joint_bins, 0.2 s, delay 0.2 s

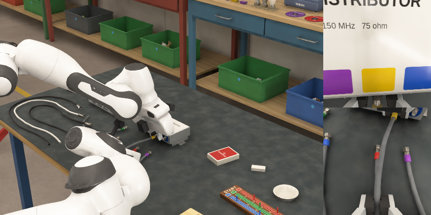R joints 162 -82 -106 98 -138 46 -103, 655 126 36, 69 40 -60, 50 -86 0, 6. L joints 25 48 -15 79 15 42 18, 817 177 36, 22 -4 -97, 20 -98 9, 22. Camera 49 -1336 968, 42 80 -44, 88 -48 -3

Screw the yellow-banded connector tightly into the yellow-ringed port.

128 128 128 128 128 128 128 11 118 126 139 132 141 122 115 21
